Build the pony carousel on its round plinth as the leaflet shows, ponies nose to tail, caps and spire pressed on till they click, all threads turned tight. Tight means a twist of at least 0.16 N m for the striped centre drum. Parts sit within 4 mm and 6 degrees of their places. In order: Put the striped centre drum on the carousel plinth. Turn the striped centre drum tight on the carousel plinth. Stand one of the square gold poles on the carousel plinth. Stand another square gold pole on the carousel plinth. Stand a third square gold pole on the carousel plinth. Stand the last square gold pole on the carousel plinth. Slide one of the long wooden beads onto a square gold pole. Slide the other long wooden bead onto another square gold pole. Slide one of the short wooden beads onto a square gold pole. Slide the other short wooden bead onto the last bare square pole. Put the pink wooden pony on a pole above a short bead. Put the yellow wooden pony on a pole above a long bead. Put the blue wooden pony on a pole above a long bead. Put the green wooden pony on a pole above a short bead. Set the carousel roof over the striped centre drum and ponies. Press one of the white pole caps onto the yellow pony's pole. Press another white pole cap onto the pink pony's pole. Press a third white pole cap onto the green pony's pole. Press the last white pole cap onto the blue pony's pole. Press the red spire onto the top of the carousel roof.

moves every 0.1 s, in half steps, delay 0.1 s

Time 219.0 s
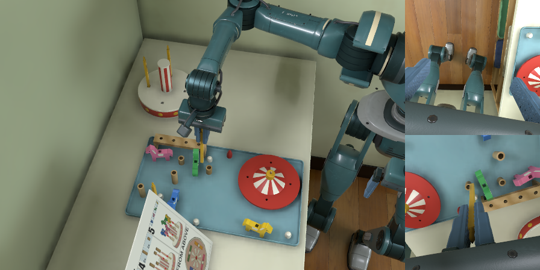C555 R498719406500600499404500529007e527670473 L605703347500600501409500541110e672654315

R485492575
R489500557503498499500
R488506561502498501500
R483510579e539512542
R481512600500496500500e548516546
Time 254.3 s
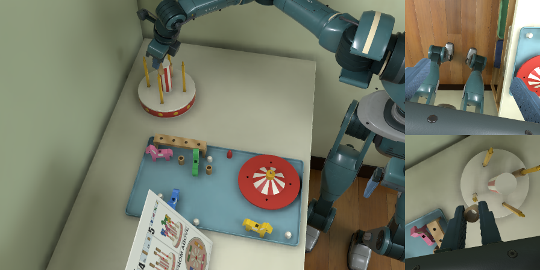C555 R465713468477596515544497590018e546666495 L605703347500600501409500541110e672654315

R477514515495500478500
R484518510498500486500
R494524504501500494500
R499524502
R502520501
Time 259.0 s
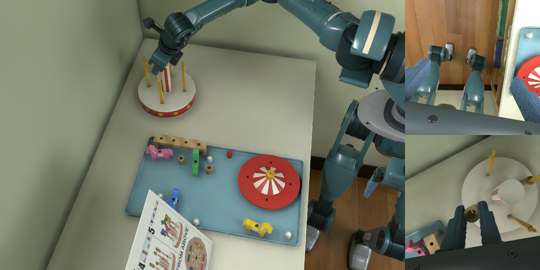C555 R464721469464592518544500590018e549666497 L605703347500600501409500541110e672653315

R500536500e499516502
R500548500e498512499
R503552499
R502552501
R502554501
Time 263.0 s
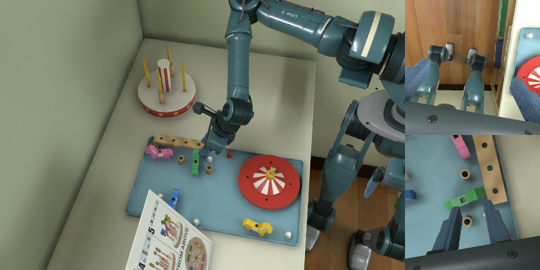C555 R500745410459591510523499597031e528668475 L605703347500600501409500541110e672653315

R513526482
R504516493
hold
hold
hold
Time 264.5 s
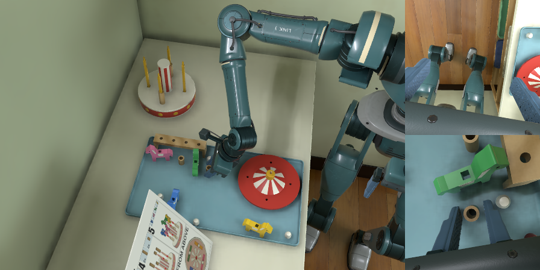C555 R502766406459591509521500598031e522671462 L605703347500600501409500541110e672653315

hold
R500500500500500500469
hold
hold
hold
hold
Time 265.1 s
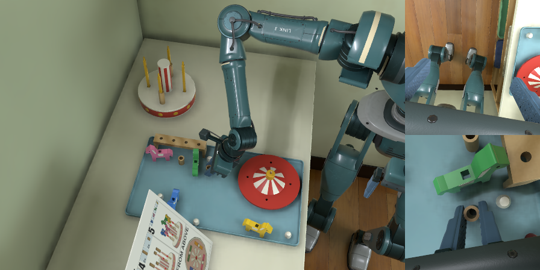C555 R502766406459591509521500598018e521672462 L605703347500600501409500541110e672653315

hold
R500494500
R500482500
R498466499
R500454500
R500452500
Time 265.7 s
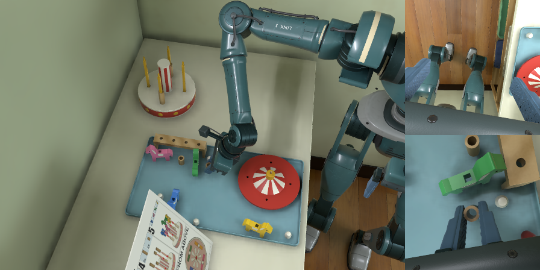C555 R502761406459591508521500598018e522671464 L605703347500600501409500541110e672653315

R501460498
R499474497
hold
hold
hold
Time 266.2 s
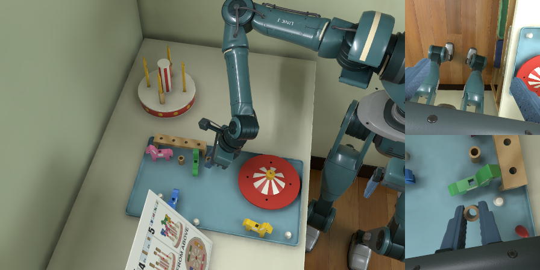C555 R502753406459591509521500598018e524669468 L605703347500600501409500541110e672653315

R496482512500506500500
R493462528500512500500e518500536
R486442551500522500500e532500556 Le500502500
R480434573500532500500e543498566
R476438593500540500500e550496570
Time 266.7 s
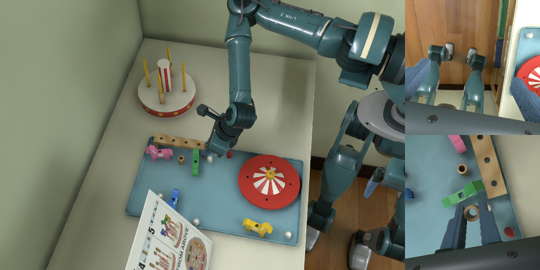C555 R500744414460591513532500595018e528669475 L605703347500600501409500541110e673654315

R473448612502548501500e555498570
R472450615502550501500e555500561
R471450617503550499500e552500553
R472450615501550498500e549502545
R473450616500552500500
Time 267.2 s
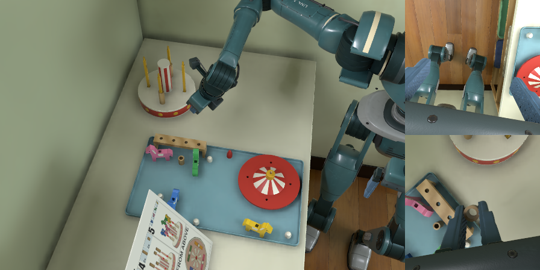C555 R493730443471591529569499572018e542668492 L605703347500600501409500541110e672653315

R474450615502550501500
R475454608502546501500
R478460590502540501500e518498513
R482470572500532500500e510502507
R489492544500520500500e505502503
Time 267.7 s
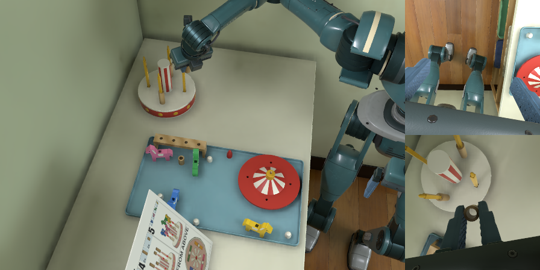C555 R487719470485592537593499538018e552668499 L605703347500600501409500541110e672653315

R495510524502510501500
R497512510502504501500
hold
hold
hold
R496504509514498498500
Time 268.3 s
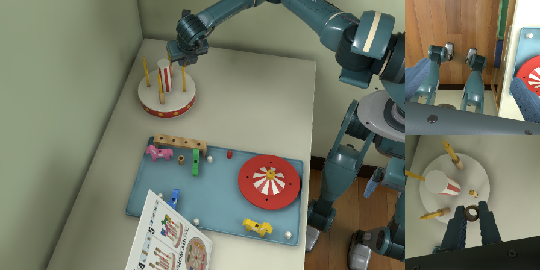C555 R486719475488592539595499531018e552668500 L605703347500600501409500541110e672653315

R492506521528498494500
R490506524535500493500
R490508524534500495500e465468471
R494514517524500496500
R497522510513500497500
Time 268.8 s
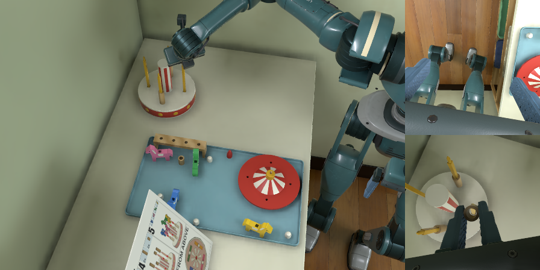C555 R484721480492581558595488530018e546663495 L605703347500600501409500541110e672654315

R498524504
R499524502
R500518500493498501500
R502512501483498503500
R503508504475500505500
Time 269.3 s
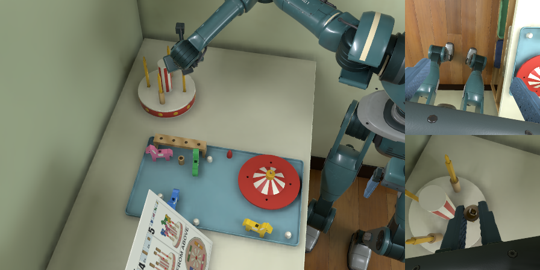C555 R483727481492579561594486530018e544662493 L605703347500600501409500541110e672654315

R502506505470500505500
R500504504472500506500
R501502503475502505500e531516522
R502502501485502504500
hold
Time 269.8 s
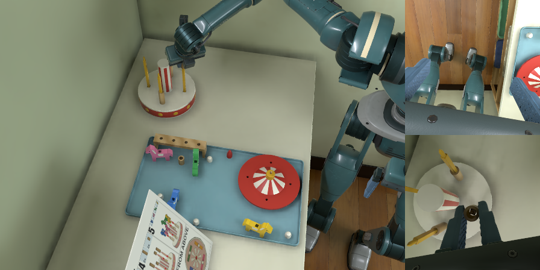C555 R484728482488590541595498531018e552664500 L605703347500600501409500541110e672654315

R500500500
hold
R500502500
R500518500
R500534500
R500546500
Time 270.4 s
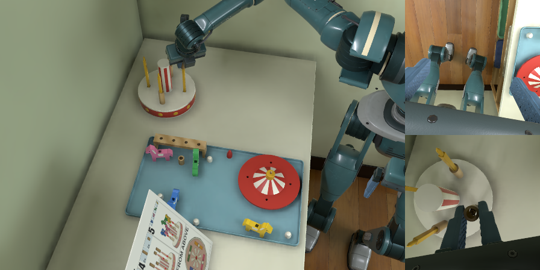C555 R484730482488591539595499531018e553665500 L605703347500600501409500541110e672653315

R500552500
R500554500e491514496
R501552498498498499500e489516495
R501554498e487512494
R500554500e488512492 Le500500500
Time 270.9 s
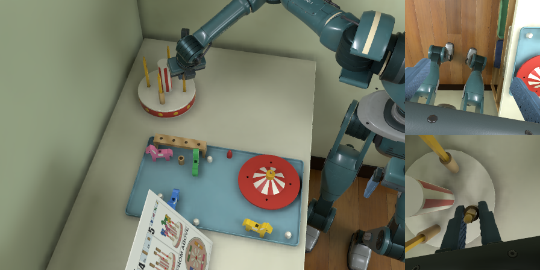C555 R484743482488591539595499531018e550668498 L605703347500600501409500541110e672653315

R500550500
R501546498
R500536500
R500524500
R500512500
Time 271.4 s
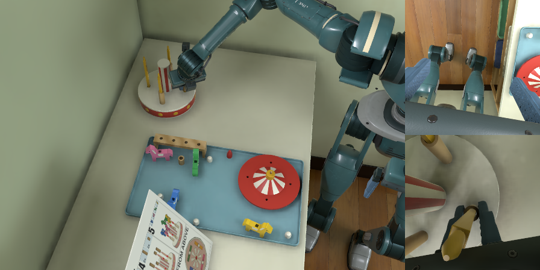C555 R483756482488591539595499531018e547670496 L605703347500600501409500541110e672653315

hold
hold
hold
R502500501500500500513
hold
hold
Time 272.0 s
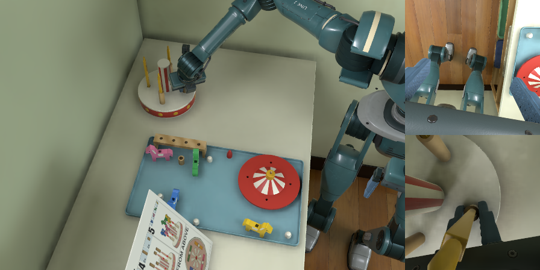C555 R483758482488591539595499531020e546671495 L605703347500600501409500541110e672653315

hold
R498488499
R498468499
R501440498e519488516
R501412498e527486522
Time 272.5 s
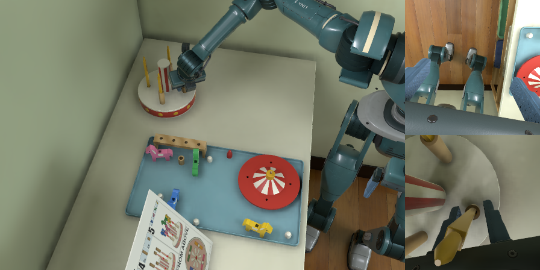C555 R483755482488591539595499531031e547670496 L605703347500600501409500541110e672653315

R498392499e527482518 Le500498500
R498384499e522478513
R500396496e515484510
R499418488502502501500 Le501506498
R496452471e490488493
